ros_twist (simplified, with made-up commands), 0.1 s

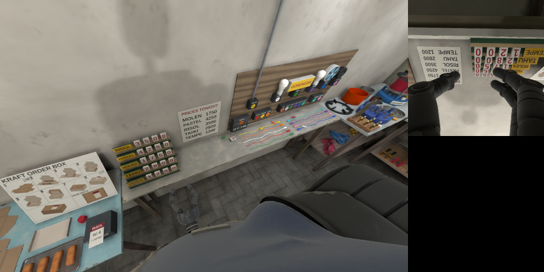R 435 -9 88, 100 2 5, -2 100 5, 69, tips 0 -46 177, 15 46 178, -15 45 178. Base. Head -21 49. Camera 124 -32 884, 62 -23 -75, -36 -93 0

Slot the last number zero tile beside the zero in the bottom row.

finished: true
